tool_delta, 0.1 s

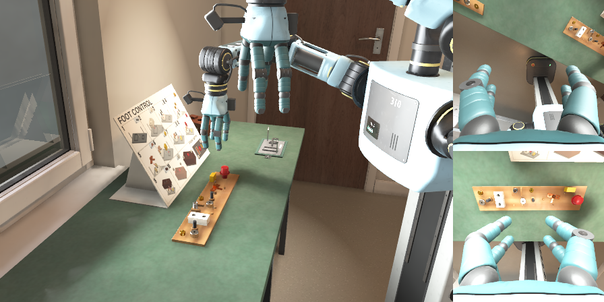R -23 406 1028, 0 100 0, 24 0 97, 51, tips 19 -34 131, 19 34 131, -19 34 131, -19 -34 131. L 60 165 628, 0 100 0, -16 0 99, 112, tips 19 66 131, 19 -66 131, -19 -66 131, -19 66 131. Base. Camera 617, 1 39 92, 100 -2 0

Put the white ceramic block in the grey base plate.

R504469542500500500490t500507499i500488498m500488498r500512498 L500500500 B500500500
